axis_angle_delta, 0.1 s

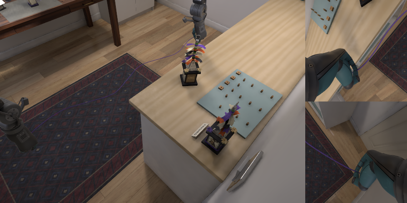R -3 -513 890, -51 -36 -78, 79 16 -59, 0, tips 18 37 106, 19 50 107, 7 45 63, -11 43 55. L 3 596 881, -52 39 -76, -82 5 58, 0, tips 17 -39 105, 20 -48 106, 7 -45 63, -10 -43 56. Base. Camera 603 -383 1612, -44 44 -79, 70 72 1

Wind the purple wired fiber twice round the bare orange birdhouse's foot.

right position: 1.1 5.5 -0.3; rotation: 0.90 0.43 0.00 0.7; thumb: 0.0 0.9 -0.5; index: 0.2 -0.9 -0.5; middle: 0.0 0.0 0.0; ring: 0.0 0.0 0.0
left position: 2.8 1.0 -0.7; rotation: 0.22 0.36 -0.91 6.1; thumb: 0.1 -0.8 -0.4; index: 0.1 0.7 -0.4; middle: 0.0 0.0 0.0; ring: 0.0 0.0 0.0
base: 0.0 0.0 0.0
